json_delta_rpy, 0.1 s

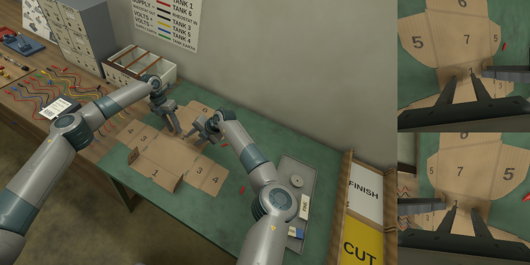R 778 38 894, 8 46 -89, -14 -87 -46, 45. L 794 135 894, -5 -45 -89, -13 -88 46, 45. Base. Camera 244 -118 1687, 59 14 -80, 36 -93 10

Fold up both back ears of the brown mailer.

{"right": {"position": {"x": -0.8, "y": 0.2, "z": 19.5}, "rotation": {"roll": -1.1, "pitch": 0.3, "yaw": 0.0}, "grip": 0.34}, "left": {"position": {"x": -1.0, "y": 0.2, "z": 19.4}, "rotation": {"roll": 1.1, "pitch": -0.1, "yaw": 0.1}, "grip": 0.34}}
